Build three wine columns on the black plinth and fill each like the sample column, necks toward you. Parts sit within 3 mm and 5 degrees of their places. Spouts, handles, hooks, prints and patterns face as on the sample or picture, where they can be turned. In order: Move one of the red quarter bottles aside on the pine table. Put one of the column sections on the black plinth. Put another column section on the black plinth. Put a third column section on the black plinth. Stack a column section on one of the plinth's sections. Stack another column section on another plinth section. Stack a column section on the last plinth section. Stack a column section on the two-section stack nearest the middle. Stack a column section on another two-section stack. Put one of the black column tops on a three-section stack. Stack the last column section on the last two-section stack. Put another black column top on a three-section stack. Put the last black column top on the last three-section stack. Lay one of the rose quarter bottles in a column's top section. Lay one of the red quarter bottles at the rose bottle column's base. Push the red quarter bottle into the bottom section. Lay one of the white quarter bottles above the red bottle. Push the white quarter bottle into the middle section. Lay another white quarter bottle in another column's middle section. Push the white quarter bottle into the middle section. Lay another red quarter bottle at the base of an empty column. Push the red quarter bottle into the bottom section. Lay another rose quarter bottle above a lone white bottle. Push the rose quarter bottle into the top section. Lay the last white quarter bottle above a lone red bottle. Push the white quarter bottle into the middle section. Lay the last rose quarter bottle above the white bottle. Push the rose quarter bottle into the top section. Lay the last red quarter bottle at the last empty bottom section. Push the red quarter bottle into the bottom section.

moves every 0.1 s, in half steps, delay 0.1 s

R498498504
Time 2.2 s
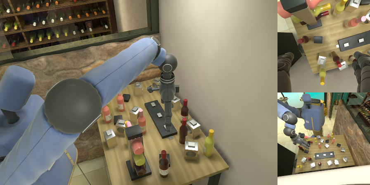C537 R521671431500600500504500600152t500408677i515590678m485590678e459572336

R498496504
R497492501e504496502
R497484501e504488500
R496478503e504482500
R496474503e504478502
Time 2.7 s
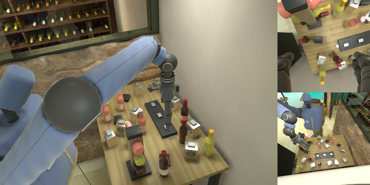C537 R521668431500600500504500600152t500408677i515590678m485590678e459569336

R499466502e504472502
R499460502e505466503
R498454504e504462502
R496450503e500460504
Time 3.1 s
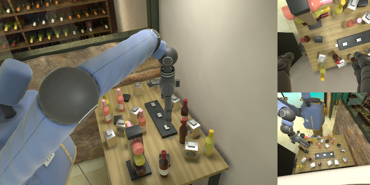C537 R521661430500600500504500600152t500408677i515590678m485590678e459561336

R496450503e500460504
R496454503e503462504
R498458504e504462502
R499456502e504462502
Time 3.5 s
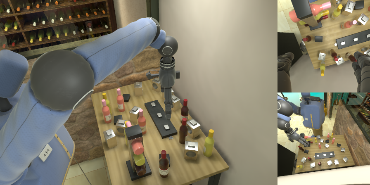C537 R521650431500600500504500600152t500408677i515590678m485590678e459551336

R497456501e504462502
R496460503e504464502
R496460503e504464502
R498460504e505464503
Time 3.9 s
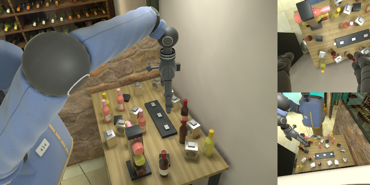C537 R521642431500600500504500600152t500408677i515590678m485590678e459542336

R498456504e505462503
R498456504e504462502
R496458503e504462502
R497458501e504464502
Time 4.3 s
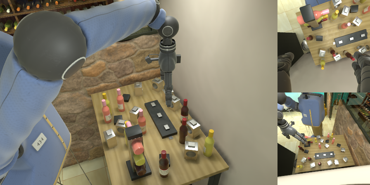C537 R521632431500600500504500600152t500408677i515590678m485590678e459533336

R497458501e504464502
R498460504e505464503
R498456504e505462503
R496456503e504462502
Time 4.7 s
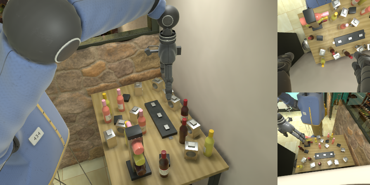C537 R521624431500600500504500600152t500408677i515590678m485590678e459524336

R496458503e504462502
R496460503e505464503
R498456504e503462504
R498456504e503462504
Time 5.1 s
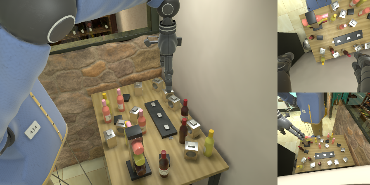C537 R521615431500600500504500600152t500408677i515590678m485590678e459515336

R496458503e505464503
R496460503e506464501
R496458503e504462502
R498458504e504462502
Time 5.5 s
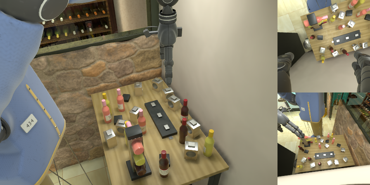C537 R521606431500600500504500600152t500408677i515590678m485590678e459506336

R498456504e505462503
R496458503e505462503
R496454503e504460502
R496454503e504462502
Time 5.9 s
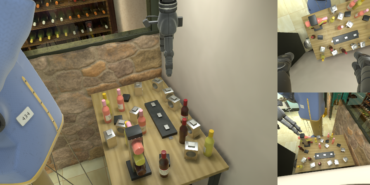C537 R521597431500600500504500600152t500408677i515590678m485590678e459497336

R496458503e504464502
R498458504e503464504
R498460504e504464505
R496458503e505464503
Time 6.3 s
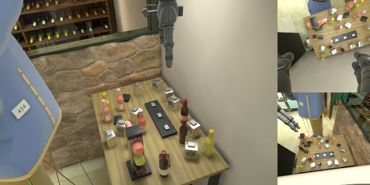C537 R521587431500600500504500600152t500408677i515590678m485590678e459488336

R496458503e504464502
R496458503e504464502
R496460503e505464503
R498462504e505464503
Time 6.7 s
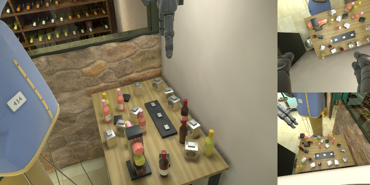C537 R521579430500600500504500600152t500408677i515590678m485590678e459480336

R498466504e508466502
R496472503e509470500
R496476503e506478501
R498482504e505488503
